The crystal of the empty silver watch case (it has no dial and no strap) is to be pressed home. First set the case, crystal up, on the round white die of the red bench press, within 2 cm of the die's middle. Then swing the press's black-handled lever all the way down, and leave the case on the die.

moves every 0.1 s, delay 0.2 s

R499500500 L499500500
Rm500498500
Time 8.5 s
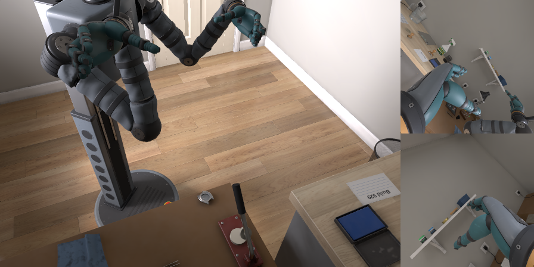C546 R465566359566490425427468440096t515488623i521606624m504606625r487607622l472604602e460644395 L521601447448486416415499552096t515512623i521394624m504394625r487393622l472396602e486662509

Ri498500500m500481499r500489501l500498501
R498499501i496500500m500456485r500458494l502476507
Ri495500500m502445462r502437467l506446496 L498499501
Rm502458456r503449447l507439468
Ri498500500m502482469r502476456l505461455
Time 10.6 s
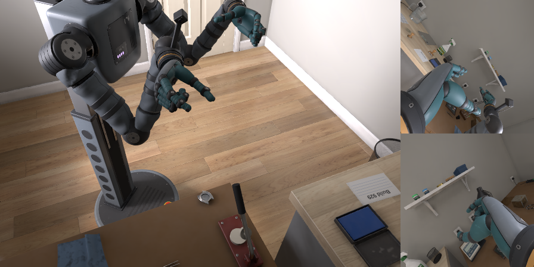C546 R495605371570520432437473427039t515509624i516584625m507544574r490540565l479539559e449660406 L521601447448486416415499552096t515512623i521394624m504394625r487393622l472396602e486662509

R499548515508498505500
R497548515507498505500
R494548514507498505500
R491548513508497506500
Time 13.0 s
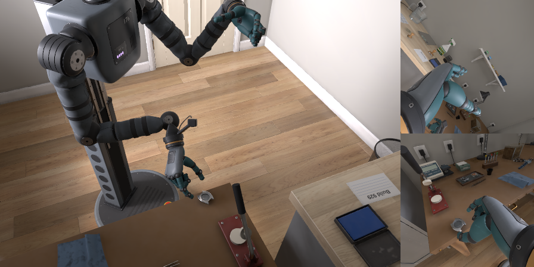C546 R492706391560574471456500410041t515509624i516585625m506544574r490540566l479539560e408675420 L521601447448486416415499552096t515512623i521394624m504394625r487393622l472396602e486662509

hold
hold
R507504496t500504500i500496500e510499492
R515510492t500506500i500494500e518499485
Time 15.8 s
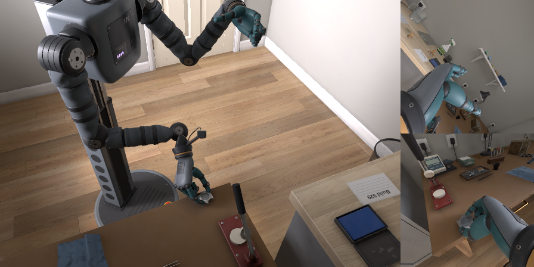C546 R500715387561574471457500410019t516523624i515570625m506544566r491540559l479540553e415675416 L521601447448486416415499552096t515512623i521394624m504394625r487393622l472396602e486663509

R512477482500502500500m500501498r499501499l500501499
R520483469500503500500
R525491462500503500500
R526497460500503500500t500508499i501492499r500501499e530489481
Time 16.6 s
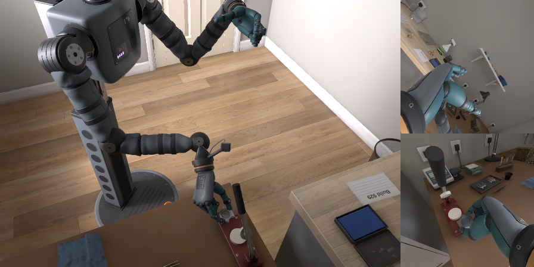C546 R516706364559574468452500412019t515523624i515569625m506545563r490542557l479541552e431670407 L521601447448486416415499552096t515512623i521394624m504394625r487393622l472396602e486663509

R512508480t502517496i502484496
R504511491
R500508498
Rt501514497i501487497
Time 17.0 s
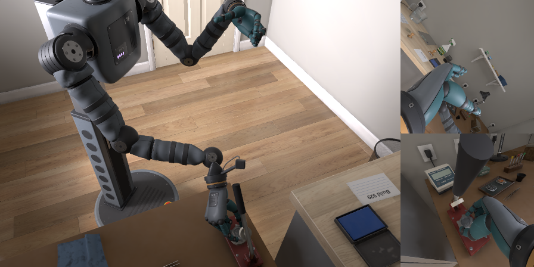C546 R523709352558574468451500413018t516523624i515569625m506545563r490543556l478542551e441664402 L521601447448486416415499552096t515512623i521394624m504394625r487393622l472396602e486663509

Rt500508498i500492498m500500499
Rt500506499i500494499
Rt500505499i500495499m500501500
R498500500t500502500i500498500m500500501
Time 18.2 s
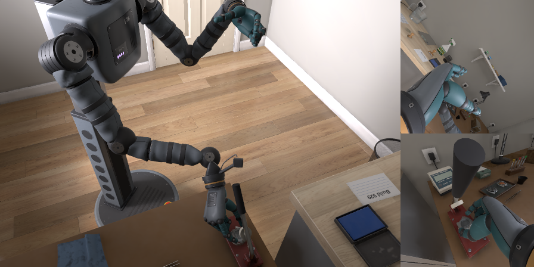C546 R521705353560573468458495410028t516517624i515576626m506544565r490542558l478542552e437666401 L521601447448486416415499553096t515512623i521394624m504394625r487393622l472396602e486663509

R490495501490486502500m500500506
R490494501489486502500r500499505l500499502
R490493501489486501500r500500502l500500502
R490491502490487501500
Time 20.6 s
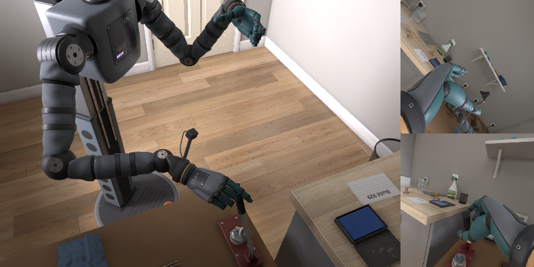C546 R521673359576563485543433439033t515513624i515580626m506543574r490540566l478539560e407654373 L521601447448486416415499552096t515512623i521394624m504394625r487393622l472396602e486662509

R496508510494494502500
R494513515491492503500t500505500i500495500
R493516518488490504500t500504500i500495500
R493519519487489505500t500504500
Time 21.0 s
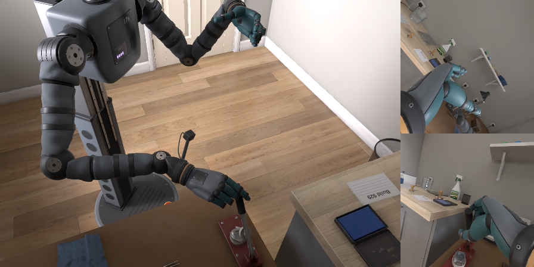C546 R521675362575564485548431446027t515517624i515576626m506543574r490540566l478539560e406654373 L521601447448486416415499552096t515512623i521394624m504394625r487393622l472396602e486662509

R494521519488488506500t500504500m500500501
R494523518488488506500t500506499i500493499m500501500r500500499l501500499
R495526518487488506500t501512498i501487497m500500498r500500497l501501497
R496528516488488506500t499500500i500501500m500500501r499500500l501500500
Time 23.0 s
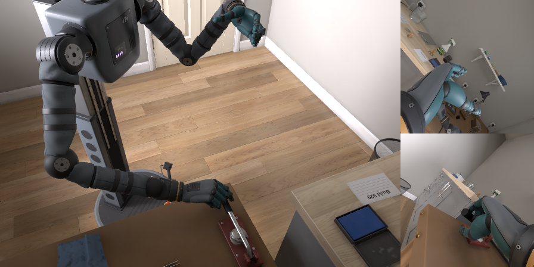C546 R514708377567573486574433507020t515522624i515572626m507544575r490540566l479539560e406657376 L521601447448486416415499552096t515512623i521394624m504394625r487393622l472396602e486662509

R502459492510511494500e490500501
R503462489511512494500
R504467487512512494500m500500499
R504471486512512494500
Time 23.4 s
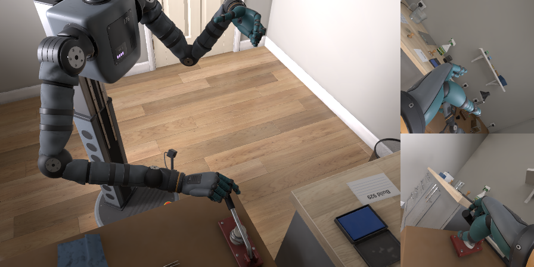C546 R516692374571569486568428485038t515510624i515584626m506543576r490540566l479539560e402657376 L521601447448486416415499552096t515512623i521394624m504394625r487393622l472396602e486662509

R503472486512512494500
R498469486512511494500m500500499
R492466488511510495500
R482465496507507497500
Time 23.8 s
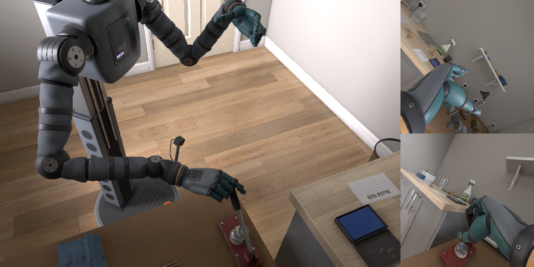C546 R518680368574566486558427463039t515509624i515584626m506543575r490540566l479539560e403655374 L521601447448486416415499552096t515512623i521394624m504394625r487393622l472396602e486662509

R474465503
R475471505
R482480504
R491489503
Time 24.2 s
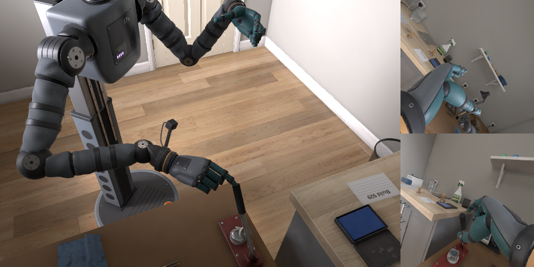C546 R509665366575564485551429452039t515509624i515584626m506543574r490540566l479539560e397647368 L521601447448486416415499553096t515512623i521394624m504394625r487393622l472396602e486663509

hold
hold
hold
hold
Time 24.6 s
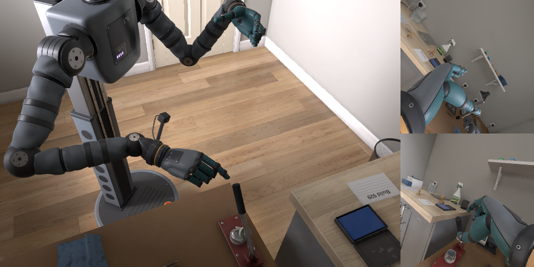C546 R506661367575564485552429452039t515509624i515584626m506543574r490540566l479539560e393642366 L521601447448486416415499552096t515512623i521394624m504394625r487393622l472396602e486662509

hold
hold
R499500502
hold
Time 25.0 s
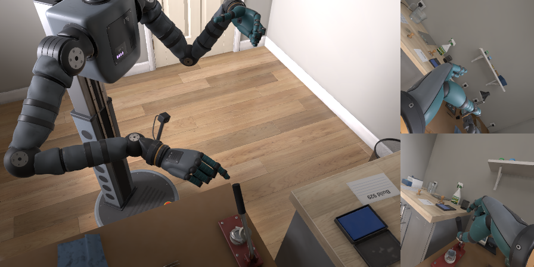C546 R506661367575564485552429452039t515509624i515584626m506543574r490540566l479539560e393642366 L521601447448486416415499552096t515512623i521394624m504394625r487393622l472396602e486662509

hold
hold
hold
hold
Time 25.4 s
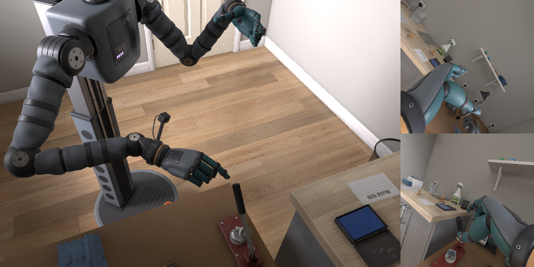C546 R506661367575564485552429452039t515509624i515584626m506543574r490540566l479539560e393642366 L521601447448486416415499552096t515512623i521394624m504394625r487393622l472396602e486662509

hold
hold
hold
hold
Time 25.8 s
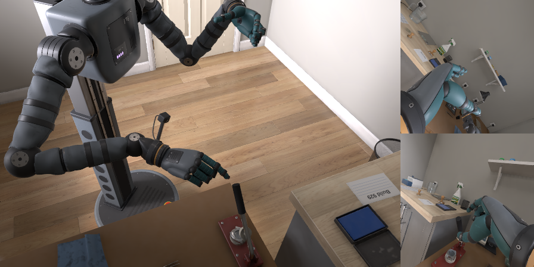C546 R506661367575564485552429452039t515509624i515584626m506543574r490540566l479539560e393642366 L521601447448486416415499552096t515512623i521394624m504394625r487393622l472396602e486662509

hold
hold
hold
hold
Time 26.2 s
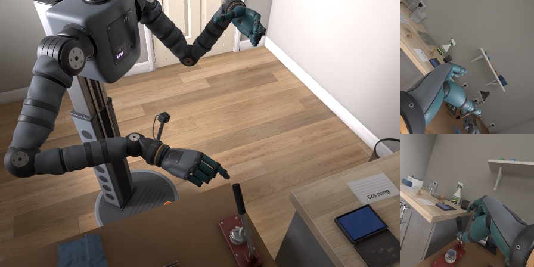C546 R506661367575564485552429452039t515509624i515584626m506543574r490540566l479539560e393642366 L521601447448486416415499552096t515512623i521394624m504394625r487393622l472396602e486662509

hold
hold
hold
hold
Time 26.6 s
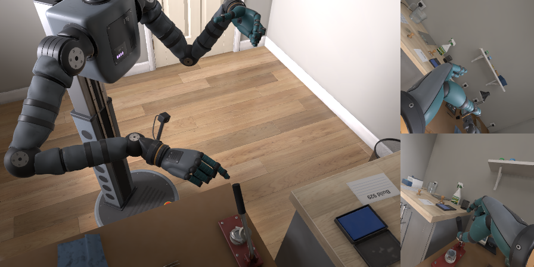C546 R506661367575564485552429452039t515509624i515584626m506543574r490540566l479539560e393642366 L521601447448486416415499552096t515512623i521394624m504394625r487393622l472396602e486662509

done
